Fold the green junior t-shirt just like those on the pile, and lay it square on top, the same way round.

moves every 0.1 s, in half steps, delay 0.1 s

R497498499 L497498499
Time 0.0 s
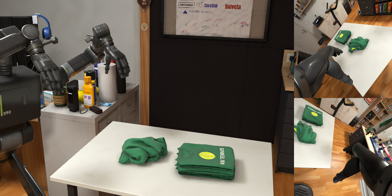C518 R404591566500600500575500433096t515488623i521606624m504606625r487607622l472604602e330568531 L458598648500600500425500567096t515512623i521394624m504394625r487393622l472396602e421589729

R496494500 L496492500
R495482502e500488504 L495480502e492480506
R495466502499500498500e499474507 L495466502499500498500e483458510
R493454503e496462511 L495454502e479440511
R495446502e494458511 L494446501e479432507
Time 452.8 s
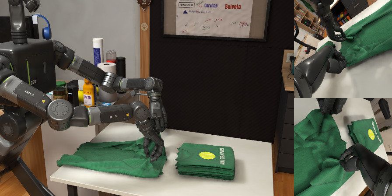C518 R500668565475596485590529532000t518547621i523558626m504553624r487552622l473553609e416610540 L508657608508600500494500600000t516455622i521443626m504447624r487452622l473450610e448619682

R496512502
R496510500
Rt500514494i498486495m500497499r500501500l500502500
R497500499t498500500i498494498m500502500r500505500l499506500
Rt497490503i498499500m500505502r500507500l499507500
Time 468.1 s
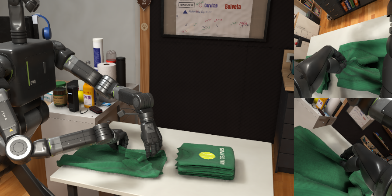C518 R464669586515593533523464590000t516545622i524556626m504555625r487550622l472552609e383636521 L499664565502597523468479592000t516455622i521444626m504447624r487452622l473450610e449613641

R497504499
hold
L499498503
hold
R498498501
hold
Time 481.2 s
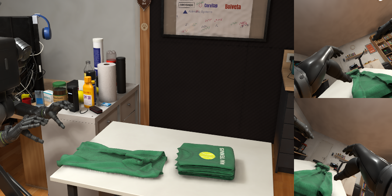C518 R386644577596529503529405490090t515494625i521600626m504599626r487599622l472599605e257647569 L400644618573529439471595510090t514506625i521401625m504401626r487401622l472400605e295647692

hold
hold
hold
R503512501 L502512499
R503524503 L501524497
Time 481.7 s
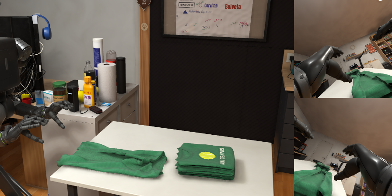C518 R386645577596529503529405490090t515494625i521600626m504599626r487599622l472599605e258647569 L400645618573529439471595510090t514506625i521401625m504401626r487401622l472400605e295648692

R503532503 L501532497e506502504
R503536503 L501536497
R504542505 L504542498
R504546505 L503546497
R504550505 L501550497e510506498
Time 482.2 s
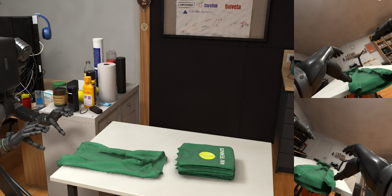C518 R387654578596529503529405490090t515494625i521600626m504599626r487599622l472599605e259648568 L400654617573529439471595510090t514506625i521401625m504401626r487401622l472400605e296648691

R504552505 L500552496e515508504
R505550507 L503550497
R505548507 L503548497
R504542505 L501544497
R503538503 L501540497
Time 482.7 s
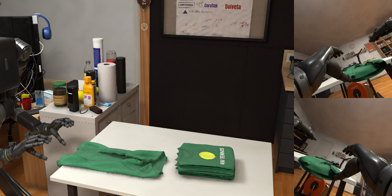C518 R387668580596529503529405490090t515494625i521599626m504599626r487599622l472599605e264650568 L400668616573529439471595510090t514506625i521401625m504401626r487401622l472400605e300650690

R503534503 L501534497e515504500
R503530503 L501530497e518506507
R503518503 L502518499
hold
hold
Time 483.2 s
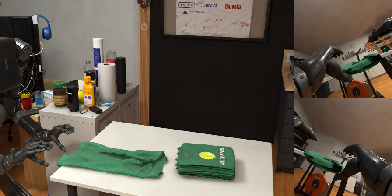C518 R388674581596529503529405490090t515494625i521599626m504599626r487599622l472599605e267651569 L400674616573529439471595510090t514506625i521401625m504401626r487401622l472400605e303652690

hold
L502500499
R502500499
hold
R504502498 L505500498
L505502498
hold
R504500500
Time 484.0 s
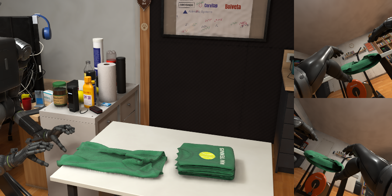C518 R388674580596529503529405490090t515494625i521599626m504599626r487599622l472599605e267651569 L400674616573529439471595510090t514506625i521401625m504401626r487401622l472400605e304652690

hold
hold
R508504499 L508502499
R517508499 L515506495
R523510498 L521510493
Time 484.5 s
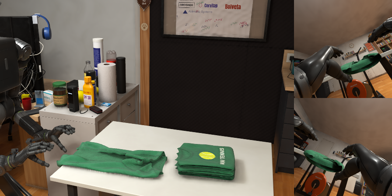C518 R389675580596529503529405490090t515494625i521599626m504599626r487599622l472599605e268651569 L401675615573529439471595510090t514506625i521401625m504401626r487401622l472400605e304652689

R523508498 L524510494
R524508496 L522510495
R524508496 L524508494
R524508496 L523508492
R524508496 L525506491
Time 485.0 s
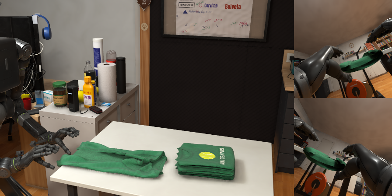C518 R395677579596529503529405490090t515494625i521599626m504599626r487599622l472599605e274653569 L407677614573529439471595510090t514506625i521401625m504401626r487401622l472400605e310654687

R528506494 L526506491
R529502492 L531502491
R531500491 L535500489
R533500490 L538498488
R536500488 L540500487
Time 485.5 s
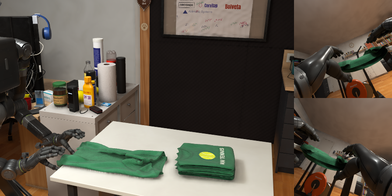C518 R403678577596529503529405490090t515494625i521599626m504599626r487599622l472599605e282655568 L415678611573529439471595510090t514506625i521401625m504401626r487401622l472400605e318656684

R537500486 L542500486
R534498487 L540500487
R528496490 L536498488
R519498494 L523496492
R512496497 L511496495
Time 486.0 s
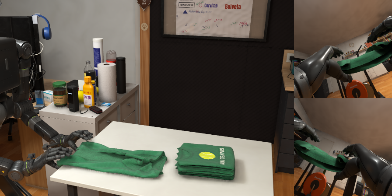C518 R411678574596529503529405490090t515494625i521599626m504599626r487599622l472599605e289656567 L424678608573529439471595510090t514506625i521401625m504401626r487401622l472400605e326657681

R502490499 L502488499
R496482502 L498482501
R493482503 L493482503
R493484503 L491484504
R491486504 L487488506
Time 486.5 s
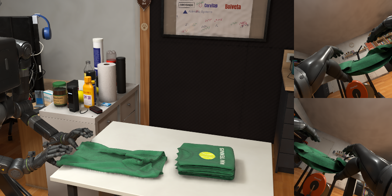C518 R410675575596529503529405490090t515494625i521599626m504599626r487599622l472599605e287656567 L424675608573529439471595510090t514506625i521401625m504401626r487401622l472400605e325657681

R489488505 L487490506
R491492504 L487490506
R495490502 L488490503
R498490501 L493490503
R500490500 L496492502
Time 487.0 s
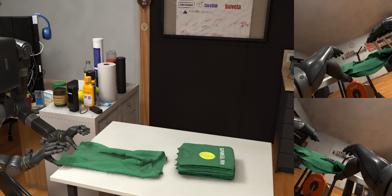C518 R408672576596529503529405490090t515494625i521599626m504599626r487599622l472599605e284655567 L420672609573529439471595510090t514506625i521401625m504401626r487401622l472400605e320656683

R500492500 L498492501
R502490499 L498490501
R502490499 L500488500
R503490501 L502490499
hold
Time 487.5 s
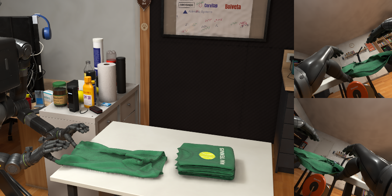C518 R407670576596529503529405490090t515494625i521599626m504599626r487599622l472599605e282655567 L419669609573529439471595510090t514506625i521401625m504401626r487401622l472400605e319656684

hold
R502498499
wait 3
R502502499t500502500i500498500m500501500r500497500l500497501 Lt501498500i500501500r500503500l500502501
R502506499t500506501i500497501m500499500r500495500l500496502 L501504502t501494501i499503501m500501500r500506500l500505502
R502506499t500501500i500499500r500499500l500501500 L501506502t500499500i500502500m500502500r500501500l500499500
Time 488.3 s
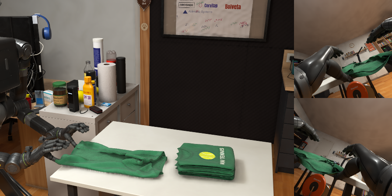C518 R407670576596529503529405490087t515497625i521598626m504599626r487596622l472597606e282655567 L419669609573529439471595510086t515503625i521402626m504401626r487404622l472403606e319656684

R502506499t500503500i500496500m500493500r500496500l500498501 L503506501t500497500i500504500m500504500r500504500l500502501
R502506499t500502499i500492499m500496499l500496502 L502504499t500498499m500504499l500505502
R503506501t500505499i500496499m500495499l500495502 L502506499t500495500i500505500m500507500l500507503
R503504501t500505500i500497500m500495500r500496500l500495502 L502506499t500496500r500504500l500506502
R500504500t500505500i500495500m500495500r500493500 L502504499t500494500i500505500m500505501l500506501
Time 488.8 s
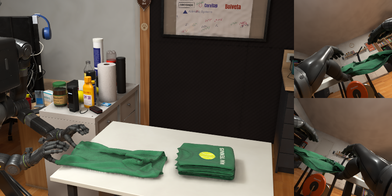C518 R407671576596529503529405490074t515502624i521591625m504591625r487592622l472592608e283655567 L419671609573529439471595510074t515498625i521409626m504409625r487408622l472409609e319656684

R500506500t500505500m500495500r500496500l500494501 L502504499t500492500m500505500r500504500l500505501
R500506500t500507500i500496500m500495500r500496500 L500506500t500495500i500505500m500505500r500506500l500505500
R503506501t500504500i500495500m500495500r500496500l500496500 L501506502t500497500i500509500m500505500r500504500l500504500
R503506501t500506500i500495500m500495500r500493500l500497500 L503506501t500495500i500505500m500505500r500506500l500504500
R500506500i500495500m500495500r500495500l500496500 L502506499t500492500i500504500m500505500l500504500
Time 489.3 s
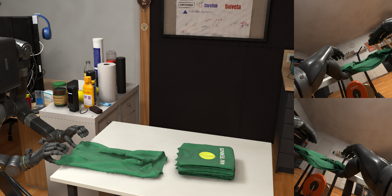C518 R407672576596529503529405490059t515509624i521583625m504584625r487584622l472584610e283655567 L419672610573529439471595510059t515491625i521418626m504416626r488415622l472417609e319656684

R500504500t500506500i500495500m500495500r500495500l500496500 L502506499t500495500i500505500m500505500r500507500l500505500
R500506500i500495500m500495500r500495500l500497500 L500506500t500497500m500505500l500504500
R500506500t500506500i500495500m500495500r500495500l500497500 L500506500t500495500i500505500m500506500r500505500l500505500
R500506500t500504500i500495500m500495500r500494500l500497500 L500506500t500496500i500506500m500506500r500506500l500505500
R500508500t500506500i500495500m500493500r500494500l500494500 L500508500t500494500i500506500m500506500r500506500l500505500
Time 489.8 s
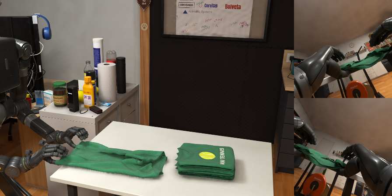C518 R407674576596529503529405490043t515517624i521575625m504576625r488576622l472579610e283655567 L419674609573529439471595510043t515483625i521424626m504425626r488424622l472425609e319656684

R501508502t500504500i500495500m500495500r500494500l500497500 L501508502t500495500i500507500m500506500r500506500l500505500
R501506502t500506500i500495500m500495500r500494500l500495500 L499506503t500493500i500507500m500506500r500506500l500505500
R500506500i500495500m500495500r500494500l500496500 L498506501i500506500m500506500r500506500l500505500
R498508501t500506500i500495500m500495500r500494500l500494500 L498508501t500494500i500507500m500506500r500506500l500505500
R498508501i500494500m500495500r500494500l500495500 L500508500t500494500m500506500r500506500l500505500
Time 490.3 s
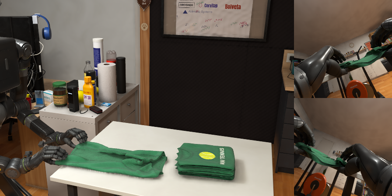C518 R406676576596529503529405490028t515525625i521567626m504567625r488566622l472571610e284655568 L418676610573529439471595510025t515475625i521435626m504435626r488434622l472433609e319656684

R500508500t500507500i500494500m500495500r500494500l500495500 L500508500t500494499i500506499m500506499r500506499l500506500
R500506500t500505500i500494500m500495500r500495500l500494500 L500506500t500494499m500505499r500505499
R500506500t500505500i500494500m500495500r500494499l500494500 L500506500t499495500i500506500m500506500r500506500l501506500
R500508500t500505500i500494500m500495500r500494499l500494500 L501506502l501506500
R500506500t500505500i500494500m500495500r500494500l500494500 L501506502t500496500i500505500m500505500r500505500l500506500
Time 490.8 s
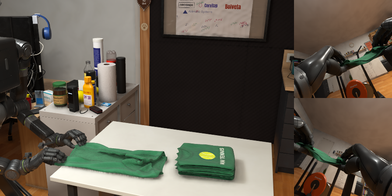C518 R406678576596529503529405490011t515533625i521558626m504559625r487557622l472562610e284655568 L417678610573529439471595510008t515466624i521443626m504443626r487443622l472441609e320656683

R500504500t500505500i500494500m500495500r500495500l500494500 L500506500502500499500t500494500i500506500m500506500r500506500l500506500
Rt500506500i500493499m500495500r500494499l501494499 Lt500494500i500506499m500507499r500506499l500506500
Rt500506499i500492498m500494499r500497499l501493499 Lt500493499i500507498m500503498r500508499l500505500
Rt500508499m500493499l500494500 Lt500492498i500505499m501505498r501504498
Rt500504499i500496499m500493499r501498499 Lt502480493i499511496m501508496r501506498
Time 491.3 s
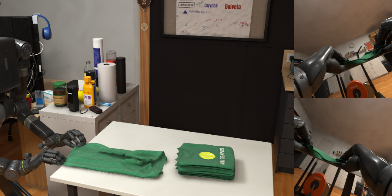C518 R405678576596528503529405490003t515536626i522552626m504555627r487554623l472552609e284655568 L417677610574528439472595510003t515464626i522447626m503445627r486446623l472450610e320656683

Rt501512496i499493497m500495497r501497499 Lt503470487i498517493m501512495r502507497
Rt502525491i498486495m500492496r501496498 Lt504465483i497520491m501513494
Rt504536484i497481491m501489494r501495498
Rt504537483i497480491m501488494 Li493517492m501514493r501507497
L502508499i496519491
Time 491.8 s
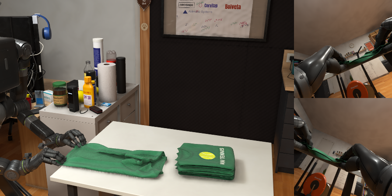C518 R405678576596528503528405490001t515537626i522551626m504555627r488553622l472549609e284655568 L417677610574528439472596510000t513461625i522448626m505445627r487447623l472451610e320656683

hold
Rt504536483
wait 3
R502496499503498501500 L500500500
R502488499 L500492500
R500484500r500496498 L498486501
R498482501 L496484502
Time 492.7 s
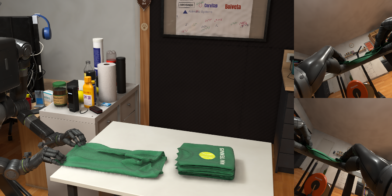C518 R405676576596529504529405490001t515537626i522551626m504554627r488549621l472549609e283655567 L417676610574529439471595511000t513461624i521448626m505446627r488451621l472451610e319656684

R496484502 L496484502
R496484502 L496486502
R495490502 L494490501
R493494503 L492494501
R489496505 L488496503
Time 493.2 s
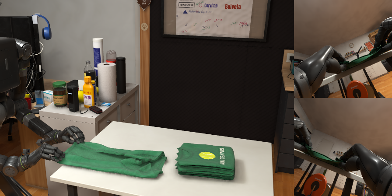C518 R404673577596529504529405489001t515537626i522551626m504554627r488548620l472549609e281655567 L415673611573529439471595511000t513461624i521448626m505446627r488453620l472451610e317656685

R485496506501500502500 L485496506
R482496508 L479496507499500503500
R477498508 L477498508
R475498509499500503500 L475498509501500502500
R474500509 L474498509
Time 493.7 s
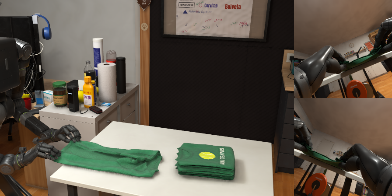C518 R398672579595530504531405489001t515537626i522551626m504554627r488548620l472549609e274653569 L409672613573530439470595511000t513461624i521448626m505446627r488453620l472451610e311654688

R474498509 L474498509501500502500
R475498509501500502500 L477498508
R481496506 L481496506
R486496504501500502500 L485496505501500502500
R495492502502496505500 L493494503501500506500
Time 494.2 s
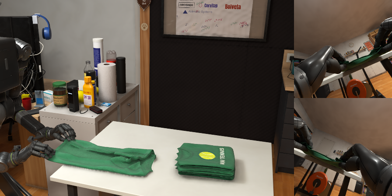C518 R392672581595532504532406489001t515537626i522551626m504554627r488548620l472549609e268652570 L403671614573531439469594511000t513461624i521448626m505446627r488453620l472451610e305652690

R500488500502492510500 L500488500502500510500
R504482498503490512500 L505482498503500512500
R505476498503488512500 L507476497506500513500
R509470496502486514500 L508470499506500513500
R513464494502486514500 L510464498506500513500
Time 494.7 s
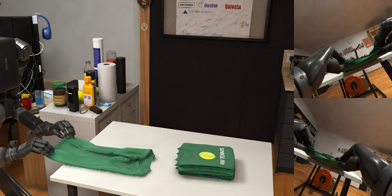C518 R392667581590541514543410491001t515537626i522551626m504554627r488548620l472549609e266650563 L404667614569541440459590515000t513461624i521448626m505446627r488453620l472451610e302651692

R515460494502486514500 L512460497504500514500
R515458495502486514500 L514458496504500514500
R515458495504488514500 L514460496504500514500
R515458495504488514500 L516458497504500514500
R515460495502486514500 L516460497506500513500
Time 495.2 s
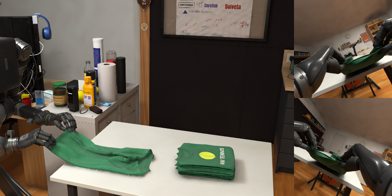C518 R395657580582552525555416494001t515537626i522551626m504554627r488548620l472549609e268648553 L407657613563551442449584518000t513461624i521448626m505446627r488453620l472451610e303651693

R515462495502488514500 L515462495506500513500
R515468495501492513500 L515468495504500514500
R516472497501498513500 L515472495504500514500
R517474499502502514500t504537483 L516472497506498513500
R517472499502506514500 L516474497506498515500
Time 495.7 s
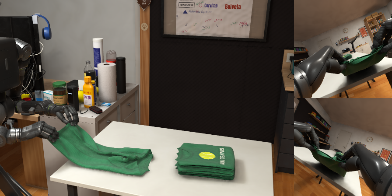C518 R399649579573561530565424496001t515537626i522551626m504554627r488548620l472549609e273649549 L410649612557561445439576522000t513461624i521448626m505446627r488453620l472451610e308653691

R518474496500508515500 L518476496506498515500
R518478496500508515500m501488494e527522551 L517478495506500513500
R518478496500508515500 L517478495506500513500e538508492
R518480496501506513500 L518480496506500513500e543508494
R518482496501506513500 L518480496505498511500e545508493
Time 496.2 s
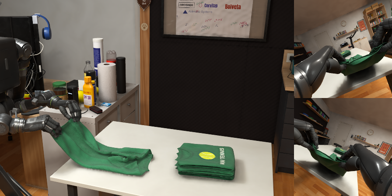C518 R402644578567569527573433491001t515537626i522551626m504554627r488548620l472549609e279653559 L413644611550570448431568525000t513461624i521448626m505446627r488453620l472451610e315655687

R518482496501506513500 L517482495505498511500e544508491
R518482496500506511500 L517482495505500511500e545506493
R518482496499506512500e540506506 L516482497505500511500e547504492
R518484496499506512500e542502497 L518484496505500511500e548502494
R518484496500506511500e540502491 L517486495504500509500e548502494
